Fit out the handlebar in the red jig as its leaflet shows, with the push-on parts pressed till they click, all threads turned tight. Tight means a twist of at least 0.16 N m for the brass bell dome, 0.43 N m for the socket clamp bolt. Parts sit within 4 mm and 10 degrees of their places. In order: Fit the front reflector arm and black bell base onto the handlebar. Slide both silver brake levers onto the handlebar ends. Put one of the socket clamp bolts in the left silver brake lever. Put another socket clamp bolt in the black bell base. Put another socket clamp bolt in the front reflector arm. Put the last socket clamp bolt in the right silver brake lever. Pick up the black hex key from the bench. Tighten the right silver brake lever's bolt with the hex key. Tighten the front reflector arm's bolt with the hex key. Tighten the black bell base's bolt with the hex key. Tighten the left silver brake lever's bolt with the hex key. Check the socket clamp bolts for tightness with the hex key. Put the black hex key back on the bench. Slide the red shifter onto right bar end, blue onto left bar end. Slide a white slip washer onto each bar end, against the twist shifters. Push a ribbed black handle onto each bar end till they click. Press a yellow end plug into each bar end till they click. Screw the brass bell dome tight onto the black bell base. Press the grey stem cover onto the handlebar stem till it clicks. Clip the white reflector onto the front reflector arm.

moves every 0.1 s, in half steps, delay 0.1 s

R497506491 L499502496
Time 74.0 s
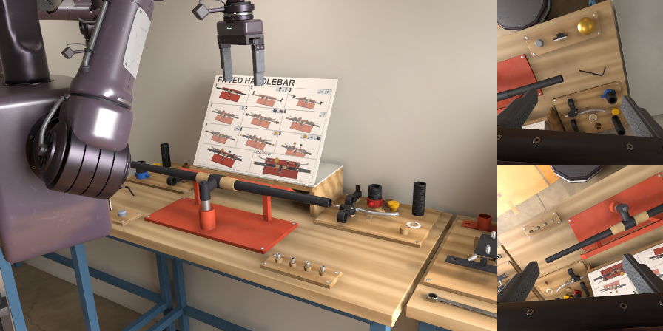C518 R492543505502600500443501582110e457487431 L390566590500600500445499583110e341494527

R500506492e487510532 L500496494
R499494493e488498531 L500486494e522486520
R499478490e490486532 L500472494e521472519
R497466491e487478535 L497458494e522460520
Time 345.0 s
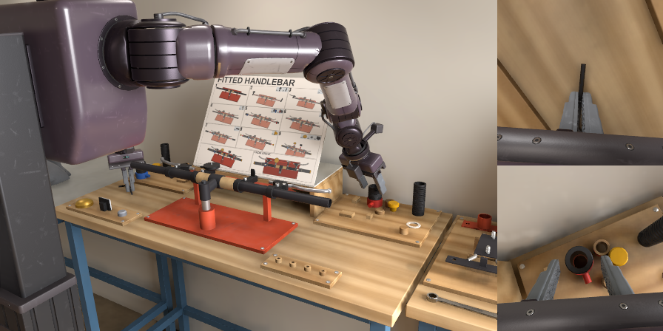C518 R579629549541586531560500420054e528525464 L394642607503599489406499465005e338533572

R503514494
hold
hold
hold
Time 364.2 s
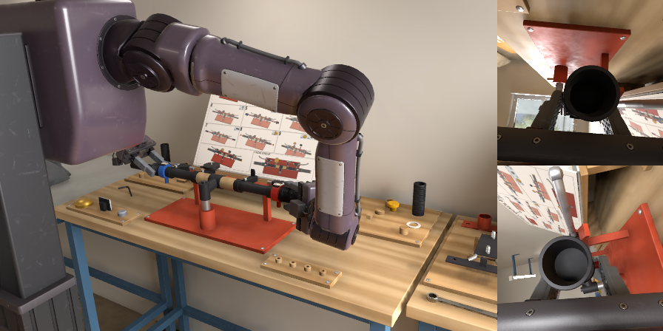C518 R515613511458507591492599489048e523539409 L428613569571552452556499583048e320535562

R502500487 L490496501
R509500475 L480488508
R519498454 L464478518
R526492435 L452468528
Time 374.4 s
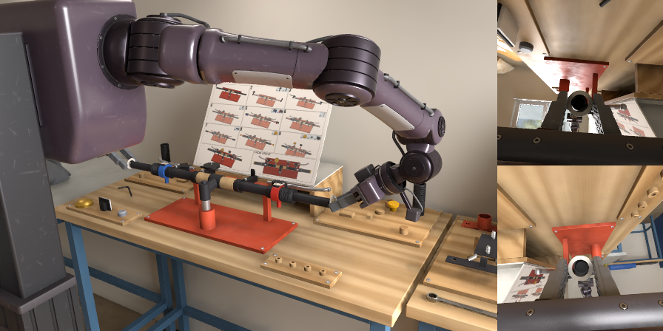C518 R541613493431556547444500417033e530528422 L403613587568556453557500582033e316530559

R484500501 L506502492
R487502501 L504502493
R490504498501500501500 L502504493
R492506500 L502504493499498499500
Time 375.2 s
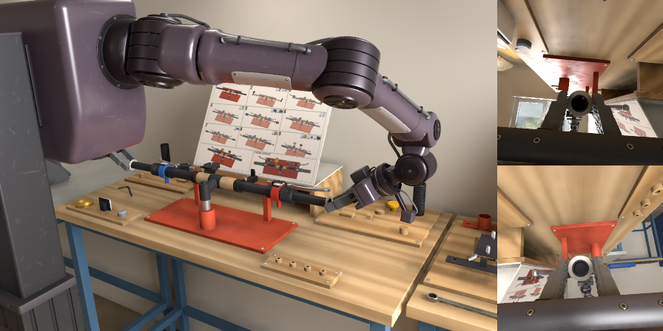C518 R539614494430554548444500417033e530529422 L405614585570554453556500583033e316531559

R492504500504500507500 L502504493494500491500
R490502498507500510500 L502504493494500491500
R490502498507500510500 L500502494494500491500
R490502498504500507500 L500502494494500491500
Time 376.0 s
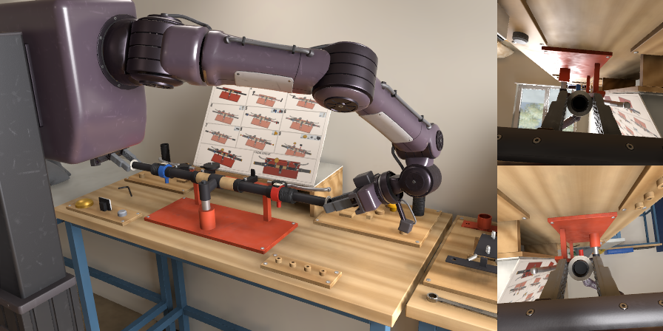C518 R538614494425544550444500417033e530531427 L406614585574544450556500583033e318534560

hold
R493502498501502501500
hold
hold
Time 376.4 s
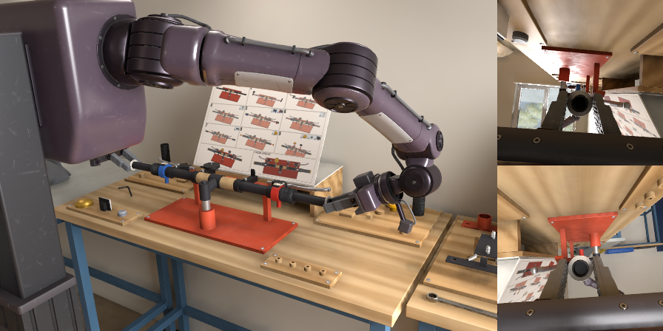C518 R538614494425543551444500417033e530532427 L406614585574544450556500583033e318534560

L500504497
hold
L500504497500500500500
hold
hold
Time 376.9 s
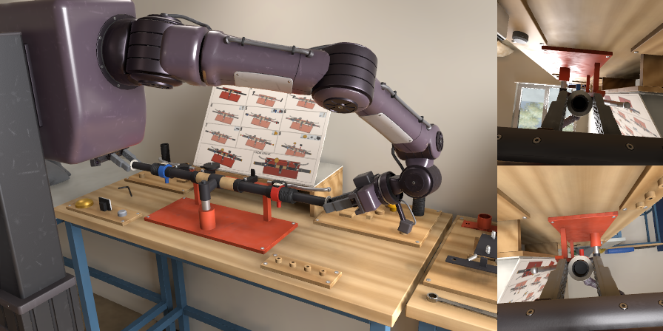C518 R538614494426543551444500417033e530532427 L406614585574544449556500583033e318534560

R486502503 L507504490
R476502507 L519502485
R462502518 L534504475
R450502526 L547504465
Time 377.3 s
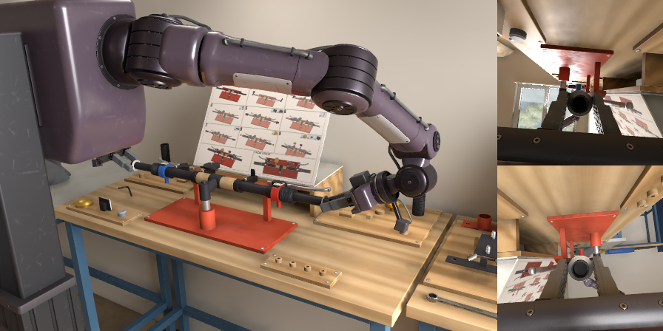C518 R534614497426544551444500417033e529533424 L410614582574544450556500583033e318534560

R447502529500500500500 L553502462
R449500528 L549502464
R456500523 L537502472
R467502518 L526502481
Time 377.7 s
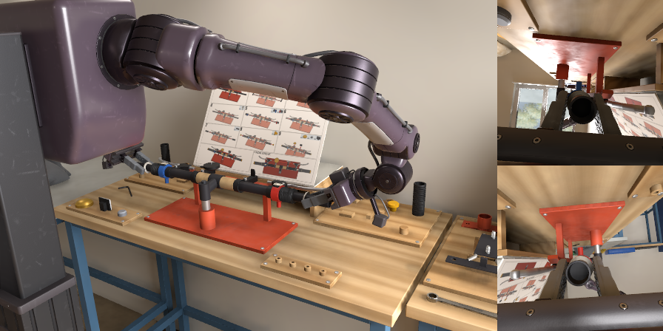C518 R525614503426544550444500417033e528534420 L419614576574544450556500583033e318536560

R476500512 L516502487
R482500507 L510502490
R484500504
R489502503
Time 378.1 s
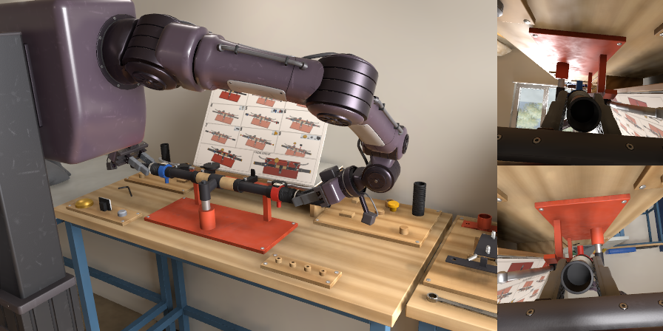C518 R521614506426544550444500417033e527535418 L422614574574544449556500583033e319537560

hold
hold
R493502498500500500512 L504502496500500500512
hold
hold
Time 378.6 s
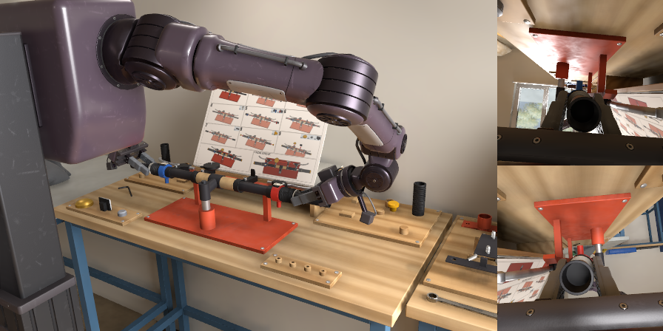C518 R521614506426545550444500417033e527535418 L422614574574544449556500583033e319537560

hold
L503502494
hold
hold
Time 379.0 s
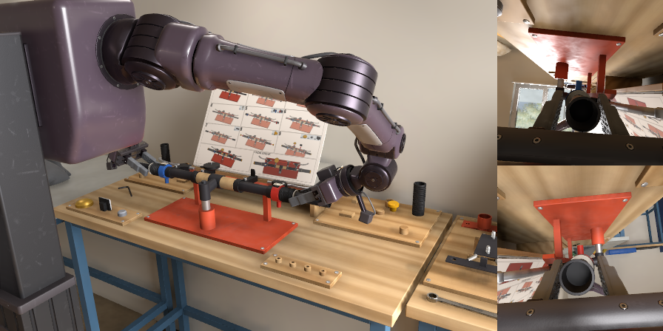C518 R520614507426544550444500417045e527535418 L422614574574544450556500583045e319537560

hold
hold
hold
R499504493
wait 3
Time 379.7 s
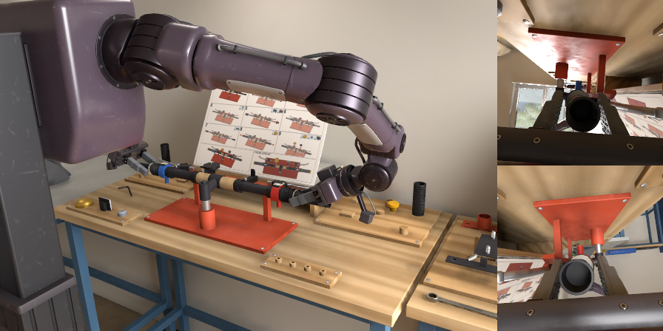C518 R520614506426545550444500417045e527535418 L422614574574544450556500583045e319537560

R504500490 L496498499
R514494483 L484492504
R530480473 L464482518
R540470464 L446472530
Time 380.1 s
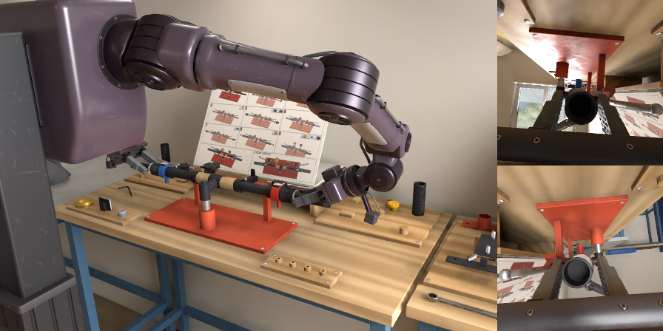C518 R525612503426544550444500417045e528533417 L419612576574544449556500583045e318536559

R553464454 L430462540
R560460453499498499500 L424458546501502501500
R561462471496488484500 L443464553514512511500
R561468494490478470500e521446633 L467474555524522522500
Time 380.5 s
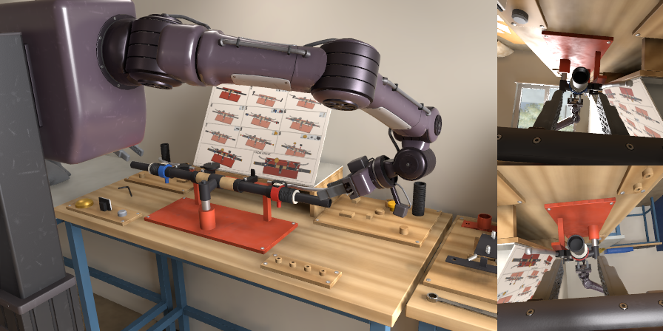C518 R537605494426546549445500417045e529530421 L406604585573547450557499582045e315531558

R561474513485470456500e515434633 L488480559534532532500
R558478525481462443500 L502484559543540539500e625454579
R553484529478458438500 L508482562548542543500e639428571
R555484528478458438500 L505480568552542544500e644414558
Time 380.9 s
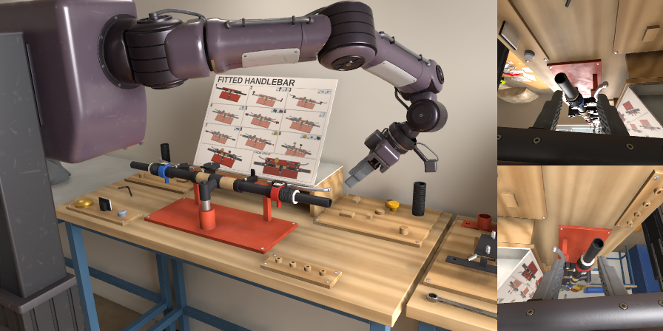C518 R552600499439575525468505405045e532516438 L405600600546575452576495565045e327524568

R558490528484462435500 L503486572556538543500e634418540
R562498535488466431505 L506494578562534538505
R565508535497472428500 L508504579566530531500
R566514542504476427500e498510530 L512512581570526526500
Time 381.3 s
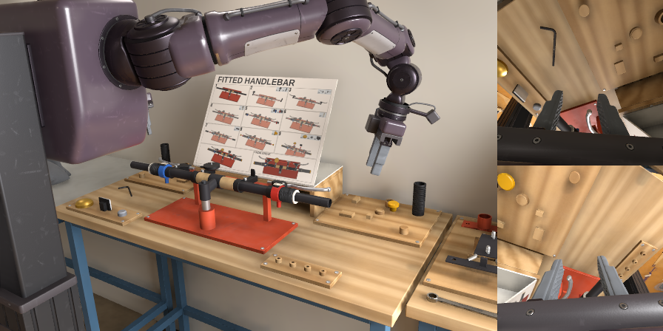C518 R569598508485599503500503400045e531505445 L407598619509599488593496537045e346506574

R567514546508478425500e502528528 L512516581570524523500
R569514548508478425500e501528533 L516514582572522522500e562520515
R569518550508478428500e502538540 L519518582570522521500e561542516
R566522553508478431500e501548550 L520524581566522519500e568544518
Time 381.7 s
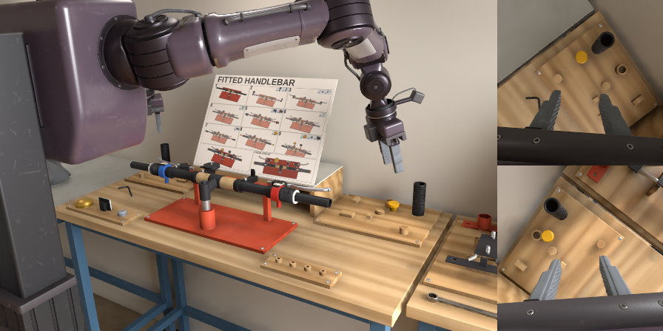C518 R585601519538592510519503402050e532510442 L411601638496592539598497519050e350507575

R555536545506486449500 L519536571549516513500e573552518
R542548534505492470500 L515548555530508507500e572562514
R529548527503496486500 L509552538516504504500
R518542519503498494500 L505544526
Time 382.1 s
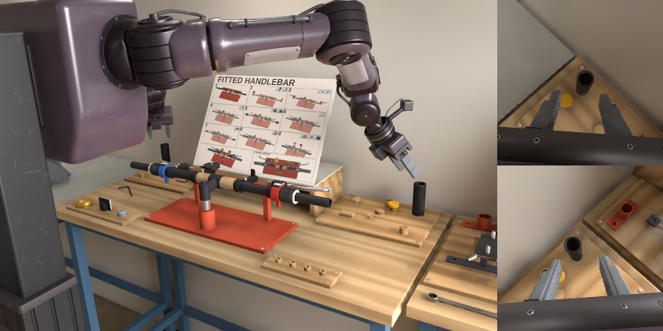C518 R596610527558580516526500404050e532517449 L415610651493579560599501511050e358516577

R508530509 L501530513
R503518500 L499518504
R500506497 L497508500
hold
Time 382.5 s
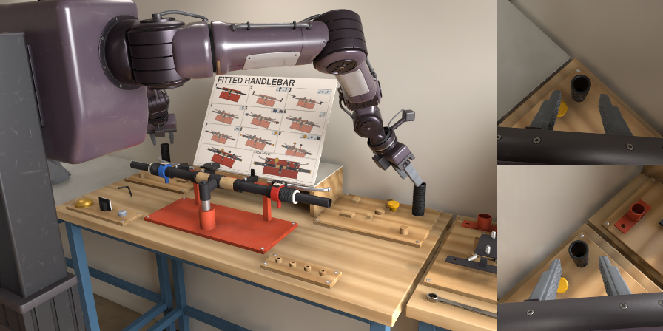C518 R597615529559579517527500404050e531519452 L416615654493579561599500510050e361518577

R499500496
R499500496499500499500
hold
R500504494 L494506500
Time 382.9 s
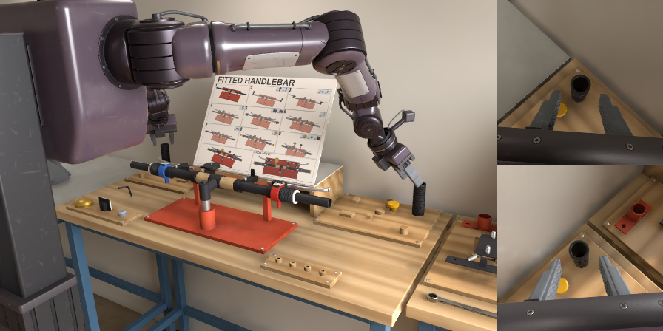C518 R598615530559579517527500404050e531520453 L416615654494579561599500510050e361518577

R506510494 L494512506
R516522499 L493522513
R520532503 L490532521
R520534503 L491534523
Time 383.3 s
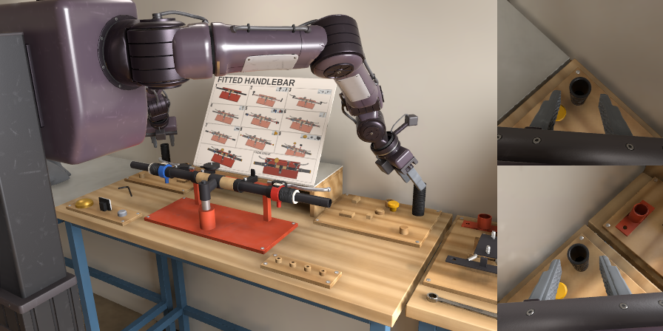C518 R601620530559579516527500404050e530523457 L416620657493579561599500510050e363522577

R517528503 L491530520
R510518499 L491520511
R501510496 L491510503
L492504500
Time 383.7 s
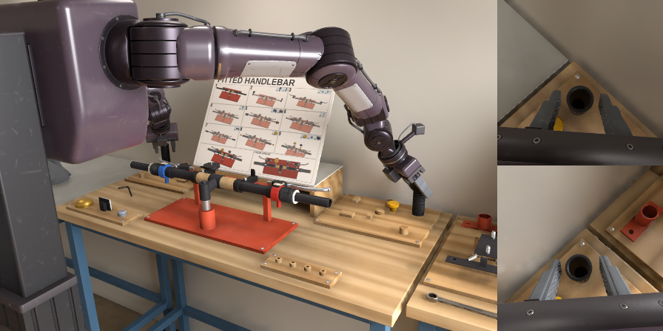C518 R606624532560578516526500403050e529527461 L416625661493579561599500510050e366525577

R482506498499496501500
hold
R479508498500496503460 L499502490499502501460
R479506498500496503460 L499502490499502501460
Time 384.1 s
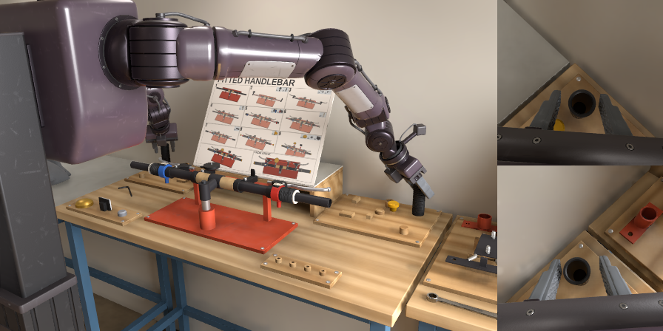C518 R606625531560578516526500404050e529527461 L415625662493579561599500511050e367526577

R482504498499498501460 L497500491500500500460
R482504498499498501500
R480506500499496501466
R482506496 L497504489499502501464
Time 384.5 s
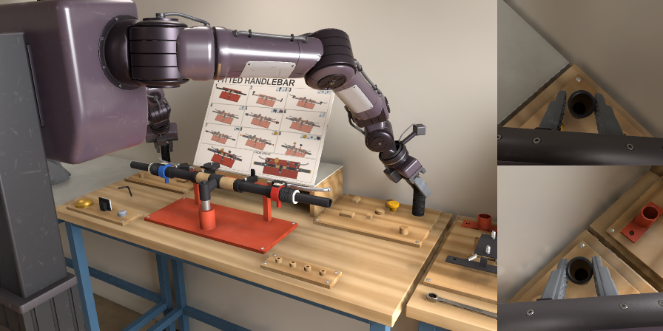C518 R606625532560578516526500404030e529527461 L415625662493578562599500511030e367526577

hold
hold
hold
R480506497497498503500
hold
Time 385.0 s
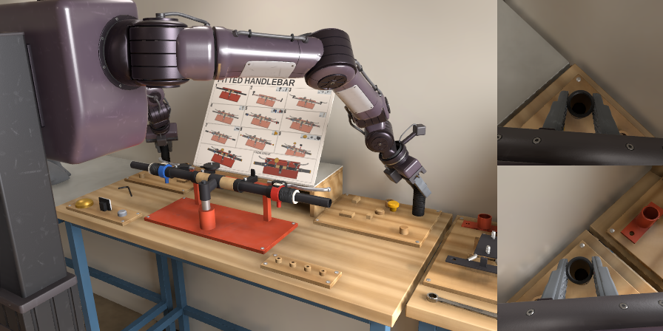C518 R606625532560578517526500404030e529527461 L415625662493578562599500511030e367526577

hold
R482496496 L497494489
R482482496 L497480489
R483460494499498501500e488506525 L496458487499500499500
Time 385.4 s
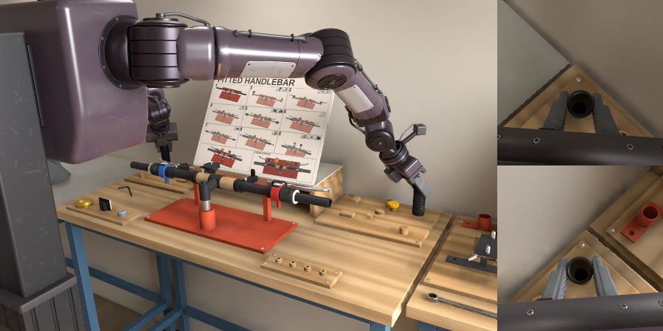C518 R606623532560579516526500403030e529526460 L415624662493579562599500511030e366524577

R483446488501498504500 L495446483496500496500
R466454471505502517500 L486452463486498489500
R445468461514504534500 L480468439475494477500
R433486443521508550500 L466486422464490463500
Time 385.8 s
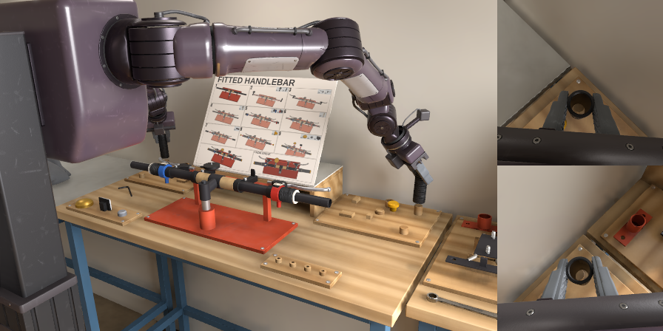C518 R604614529556581517524504403030e531522452 L414614659496581558599496512030e359519577

R426498427525510560500 L456498409454488453500
R422502417529514567500 L450502398450486446500
R418500413530516571500 L450502392448484444500
R416498411532516573500 L450500389446484444500e431516464
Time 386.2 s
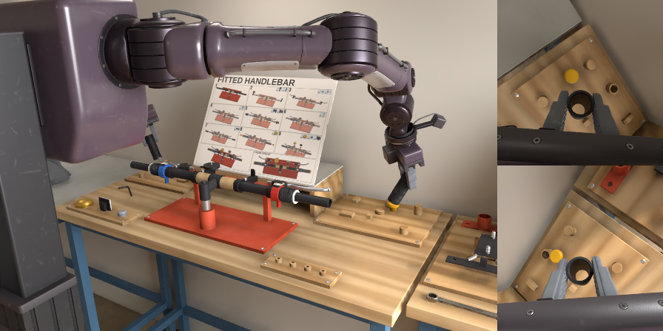C518 R589612515521593531510530405030e532521431 L406612640521593531592470526030e334518571

R418498413532514573500 L453496392446486444500
R422496417532514570500 L453494395447486446500
R425494423529514564500 L455494402450486448500
R430496434523510553500 L464498412461490457500
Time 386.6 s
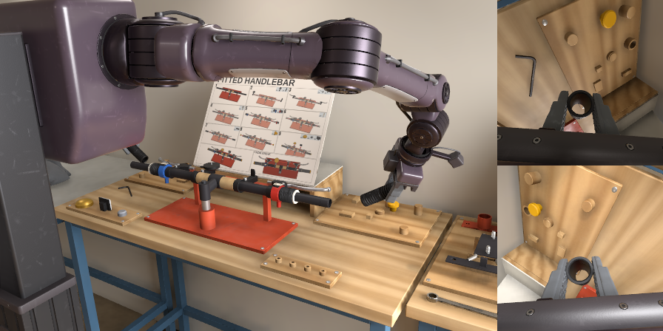C518 R572611497479582553478549415030e527523413 L396610617556583500571452552030e312521557

R436502448518506538500 L477504422472492469500
R445508467510504524500 L488508436482496481500
R455512480 L496510450492498491500
R469510488501500504500 L500510466
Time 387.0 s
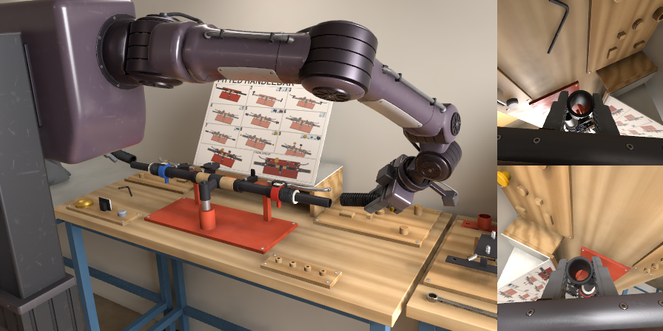C518 R557611486460565565458550424030e522522402 L391611600575565487555450567030e303522547

R479508493501500501500 L499508479499500499500
hold
hold
R497500497 L497502497
